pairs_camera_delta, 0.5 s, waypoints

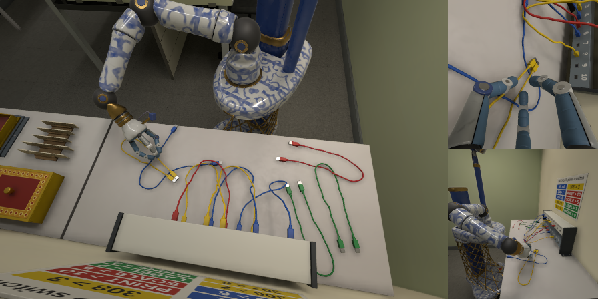R -266 15 791, 56 75 36, -37 61 -70, 24, tips 0 -19 147, 17 10 147, -17 10 147. Base. Camera 1566, -5 -42 -90

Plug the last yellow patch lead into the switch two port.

position x=+7 y=+29 z=+25 rotation rx=+1.3 ry=+0.9 rz=+0.4 thumb thumb_x=+0 thumb_y=+0 thumb_z=+0 index index_x=+0 index_y=+0 index_z=+0 middle middle_x=-1 middle_y=+0 middle_z=+0 | base forward=+0 left=+0 turn_left=+0.0
